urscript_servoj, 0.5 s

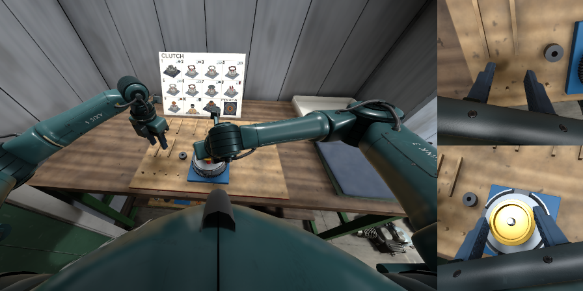R joints 80 19 -94 119 -138 82 83, 423 32 114, 55 22 -80, 35 -94 -1, 63. L joints 64 45 -63 101 -107 100 26, 468 220 96, 0 -1 -100, -41 -91 1, 42. Torso joints 372. Base. Head 0 49. Camera 107 0 497, 66 0 -75, 0 -100 0
servoj([1.3956, 0.3350, -1.6368, 2.0835, -2.4047, 1.4362, 1.4524]) # right
rq_move(109) # right
servoj([1.1108, 0.7852, -1.0923, 1.7598, -1.8598, 1.7536, 0.4471]) # left
rq_move(158) # left
set_torso([0.372])
set_base([0.000, 0.000, 0.0000])
set_head([-0.0016, 0.8513])

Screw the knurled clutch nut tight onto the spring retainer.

servoj([1.4556, 0.4280, -1.5908, 2.1700, -2.3208, 1.4507, 1.4247]) # right
rq_move(108) # right
servoj([1.0899, 0.7383, -1.0873, 1.7617, -1.8918, 1.7611, 0.7311]) # left
set_base([0.000, 0.000, -0.0001])
set_head([-0.0004, 0.8510])
